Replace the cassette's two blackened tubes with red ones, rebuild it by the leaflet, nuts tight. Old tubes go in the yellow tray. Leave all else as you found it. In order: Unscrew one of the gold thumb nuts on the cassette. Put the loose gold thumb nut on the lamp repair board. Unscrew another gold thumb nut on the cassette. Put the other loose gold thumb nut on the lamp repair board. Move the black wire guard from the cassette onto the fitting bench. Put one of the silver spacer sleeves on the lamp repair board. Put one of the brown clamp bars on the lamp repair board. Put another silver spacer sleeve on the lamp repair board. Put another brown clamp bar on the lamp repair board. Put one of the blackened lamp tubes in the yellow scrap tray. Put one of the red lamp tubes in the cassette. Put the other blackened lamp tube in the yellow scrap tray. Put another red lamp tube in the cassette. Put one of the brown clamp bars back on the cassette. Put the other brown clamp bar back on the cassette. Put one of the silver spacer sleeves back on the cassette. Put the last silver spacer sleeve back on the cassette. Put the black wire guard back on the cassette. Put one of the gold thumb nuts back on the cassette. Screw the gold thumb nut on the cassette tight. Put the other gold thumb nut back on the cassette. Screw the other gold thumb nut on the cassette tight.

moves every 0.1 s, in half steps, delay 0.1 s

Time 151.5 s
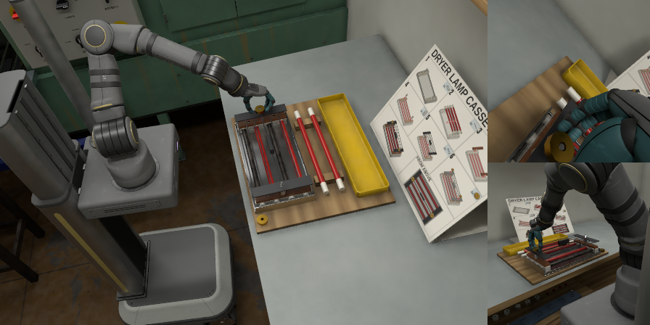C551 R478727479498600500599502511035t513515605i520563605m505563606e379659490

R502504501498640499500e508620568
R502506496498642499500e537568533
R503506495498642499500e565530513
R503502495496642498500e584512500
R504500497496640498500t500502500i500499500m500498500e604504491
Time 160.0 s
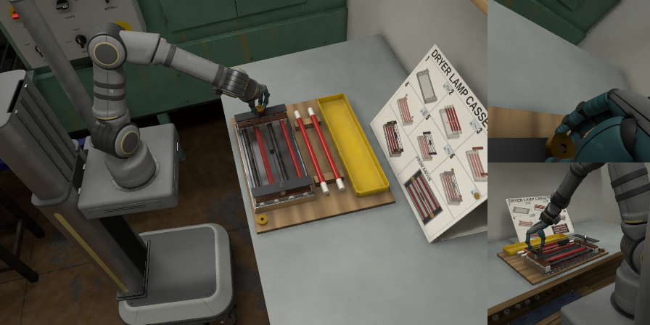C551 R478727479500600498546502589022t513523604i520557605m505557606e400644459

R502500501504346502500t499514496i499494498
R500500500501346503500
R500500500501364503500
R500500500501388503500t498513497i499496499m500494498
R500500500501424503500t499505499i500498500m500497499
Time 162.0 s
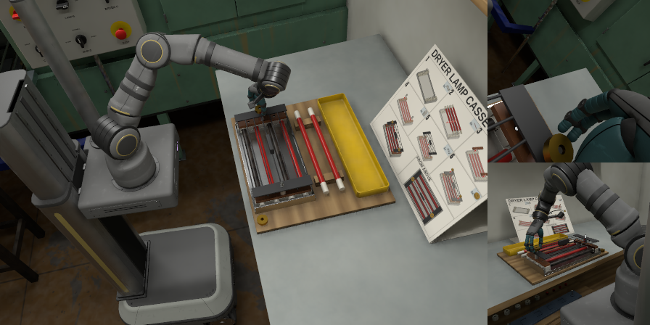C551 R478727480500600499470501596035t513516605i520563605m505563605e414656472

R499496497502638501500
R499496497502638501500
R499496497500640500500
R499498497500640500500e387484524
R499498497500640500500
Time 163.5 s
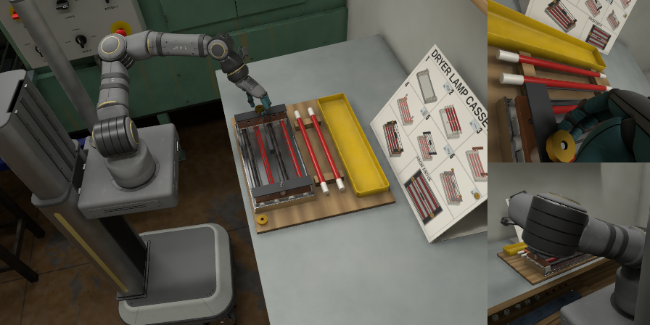C551 R477727480498600501567502426035t513516605i520563605m505563605e381681504

R504496495496626498500t500505500i500495500m500495500
R502498496498604499500t500505500e591504481
R502498496498554499500t500505500i500495500m500495500e548488483
R501498498500498500500t500504500i500495500m500495500
R501496498500438500500t500499500i499500500m500498500
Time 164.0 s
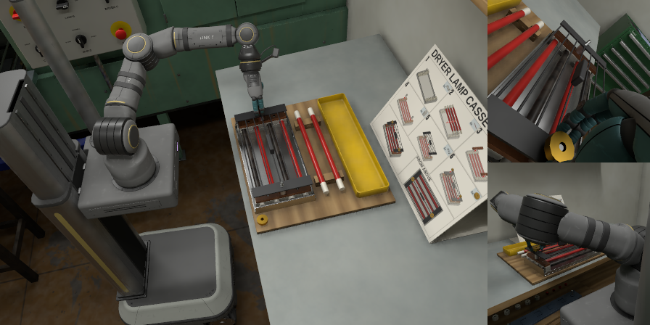C551 R478727480500600500495500400026t513520605i521559605m505559605e398681502

R498498499502394501500t501506498i499498499
R498498499503368499500t501512496i499495498m500496498
R499498497501354498500t501517495i499492498m500493497
R501496498501350498500t500515496
R501496498499350497500i499491498
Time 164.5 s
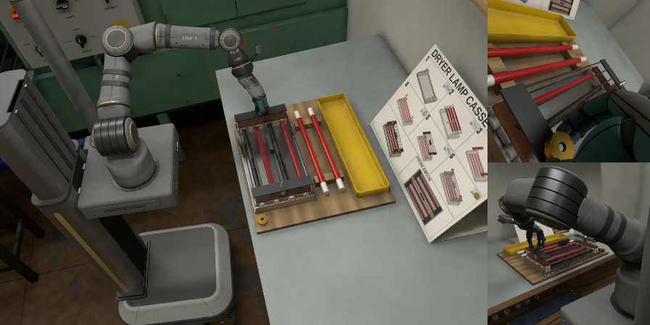C551 R478727480499600501561501421022t513523604i520558605m505557605e381665496

R501496498499350497500
R501496498499352497500i499492498
R500498500501368498500
R500498500501388498500
R500496500501406498500t501513497
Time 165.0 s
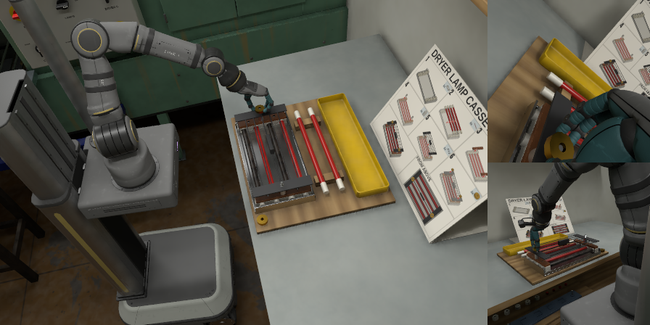C551 R478727479499600500600501498022t512523604i520557605m505557605e383644468

R500494500501416498500t501509498i499494499m500496499
R500494500501414498500t501511497m500495498
R500496500501408498500t501513496i499493498m500494498
R502498501503400499500t501511497
R504498502503384499500t502512497i499492498e566530567
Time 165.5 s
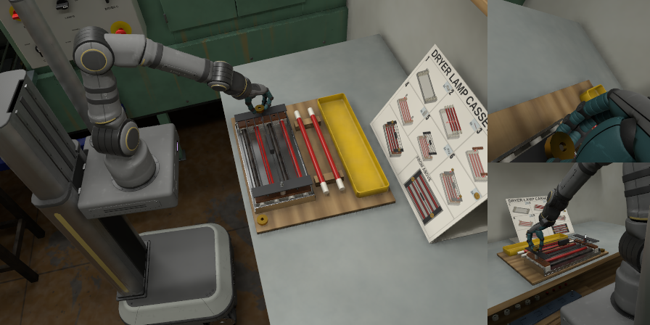C551 R478727479499600499583502556022t512523604i520558605m505558605e391640451

R504498502503370499500t503514496i499491498m500492497e587546583
R502496501503358499500i499492498e602566593
R502496501503356499500e608580586
R500496500503372499500e596582572
R498498499502396501500
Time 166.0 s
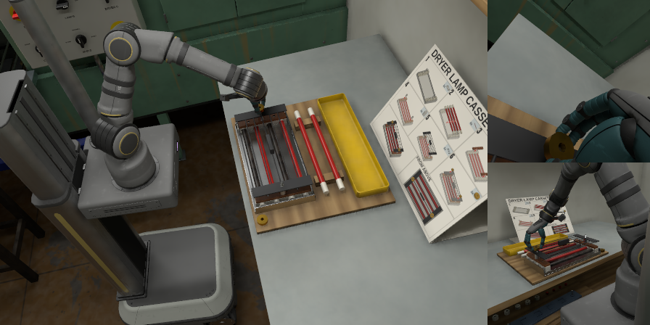C551 R478726479500600499514501599022t513522604i520557605m506556604e407649466

R498498499501432503500
Rm499495498
hold
hold
hold
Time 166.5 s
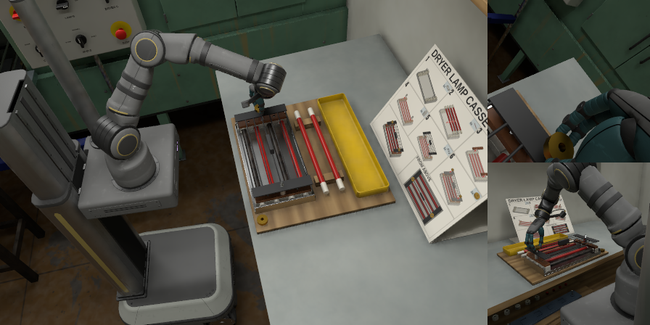C551 R478726479500600500467500594022t513522604i520557605m505556604e417657471

R498500499500500500500
hold
hold
hold
Rt500515496
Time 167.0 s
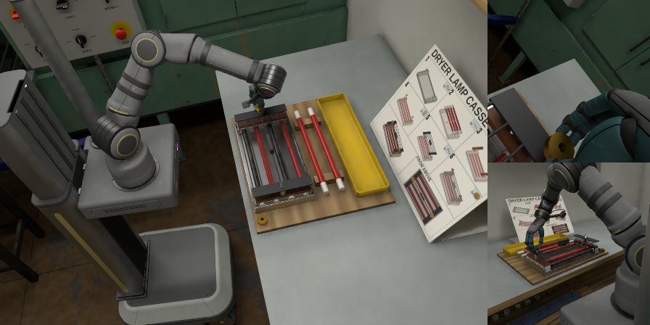C551 R478726479500600500466500594022t513522604i520557605m505556604e417658471

Re498490486
R499496502e496484476
R497484501500508500500e488476474
R494470504500518500500e474472479
R479464512500540500500
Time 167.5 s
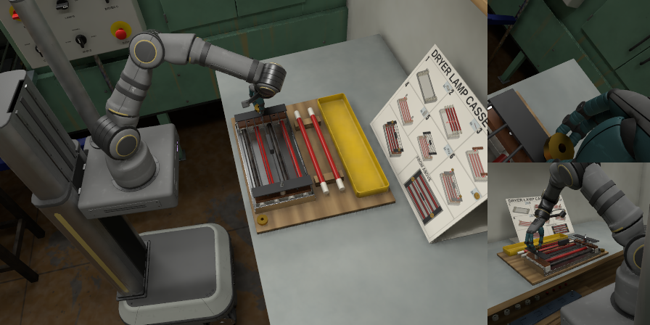C551 R478725479500600500468500595022t512522604i520557605m505556604e416656469

R462464524500562500500
R446474530498580499500t500510497i500496499m501497499
R438484533500588500500t501512497i500495499
R435498534499590502500t501513497i499493499m500495499
R435512534501590503500t501515496i499492498m500494498
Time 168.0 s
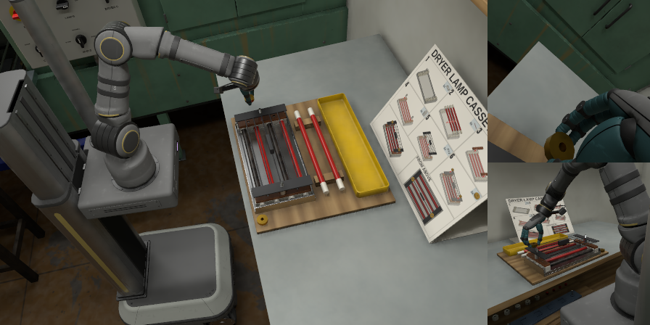C551 R470720485501600499511501599022t512523604i521557605m505557605e400645463

R441532532501588503500m500493498e440476328
R451544530503588499500t502515496i499491498m500492498
R467552527504588497500
R479554521503586495500
R488552512502574496500
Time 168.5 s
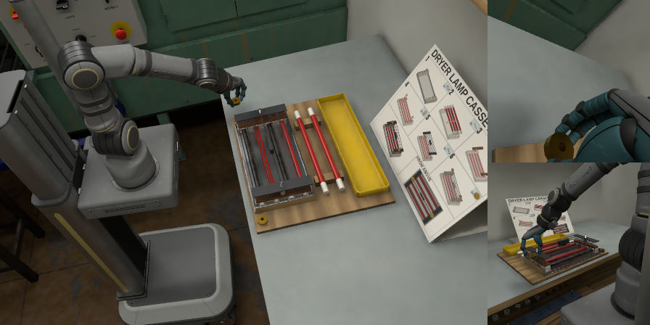C551 R460727490499600499566502576022t512523604i521557605m505557605e387639437

R495546506501560498500
R498540504503548499500
R499536502503542499500
R499536502503542499500t502511497i499494498m500495498
R500540500502548501500
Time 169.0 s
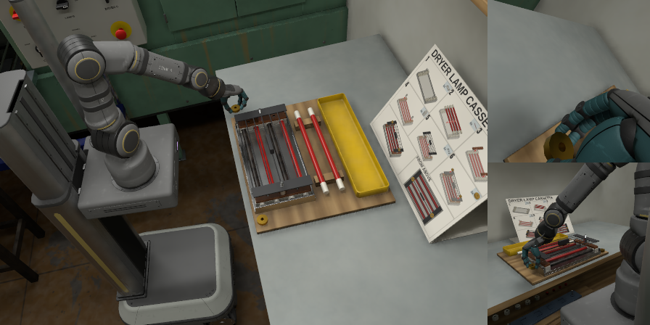C551 R458736491500600499589501545022t512523604i521557606m505557605e386639443

R503544499501554498500
R506544501501546498500
R506540501
R504530500e507508545
R501520498
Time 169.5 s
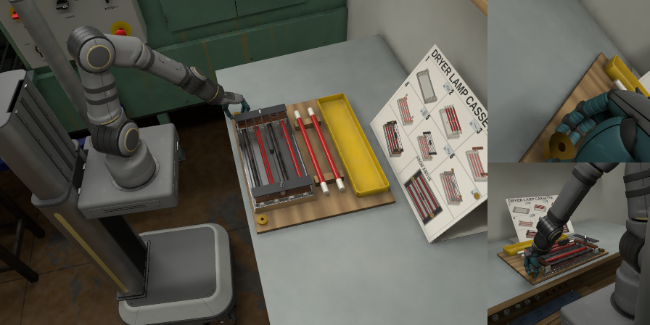C551 R458744491500600500598500519022t513522604i521557605m506557605e389640452

hold
R501502498500502500500
hold
hold
hold
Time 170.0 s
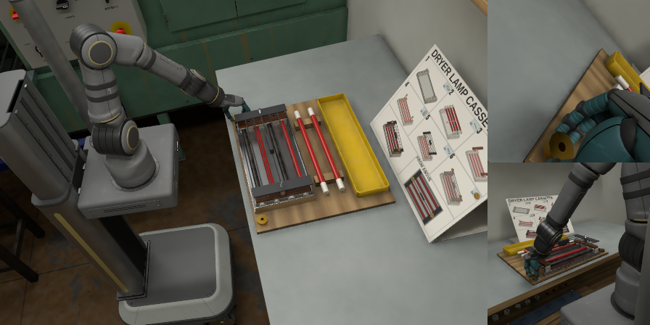C551 R458746491500600500598500518022t513522604i521557605m506557605e389641456

Rt501511498
R501498498t501505499i499497499m500498499
Rt500500499i500501500m500501500
R501496498t500499500
R503490499500502500500t500499500i500502500m500502500
R503468499501516498500t500498500i500502500m500502500
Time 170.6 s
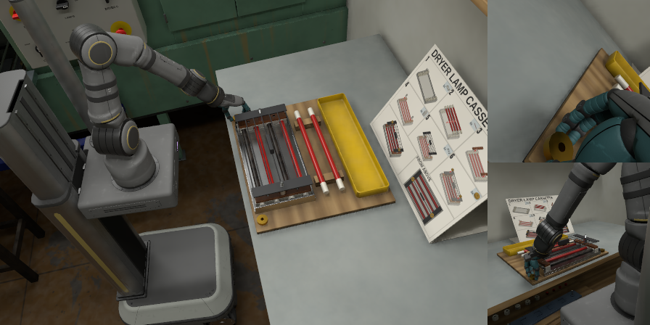C551 R458746491500600500598500517026t513520604i521558605m506558605e389640456

R503438499501532498500t500499500i500501500m500501500
R503400499501554498500t500494500i500506500m500506500
R501372494501570503500t500489500i500511500m500511500e496494419
R509362476500580504500t500484500i499516500m500516500e507500424
R519372449500586504500t500482500i499517500m500517500
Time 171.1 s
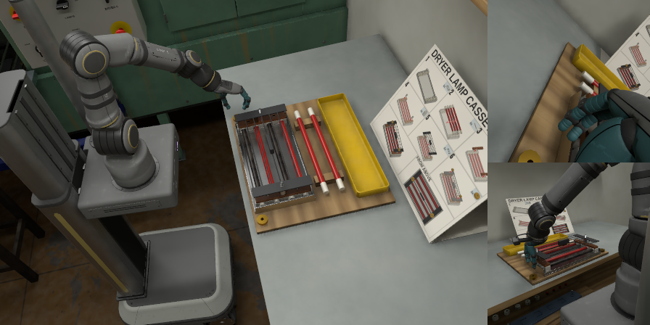C551 R459730491502600500599498490043t512512604i521568605m506567605e387639447

R542404411500588504500t500482499i499515500m500517500
R561440381499588502500t500486499i500510500m500514500
R575470361499588502500i500507499
R582486351497588501500
R584494350498588499500e511514636
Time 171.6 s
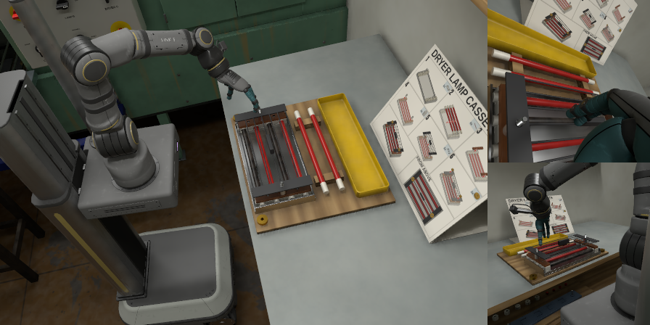C551 R468715473499600501577501437081t512490603i520588605m506589606e388639441

R583498353499588497500e537530646
R573508369499586497500e567546634
R559524393498582499500e586558609
R540538430498562499500
R521544461498540499500
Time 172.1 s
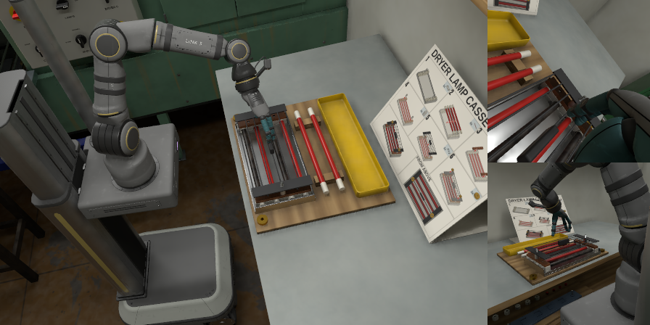C551 R483717446499600500526501403081t512490603i520589604m506590605e399647469

R508534484
hold
R501508498
hold
hold
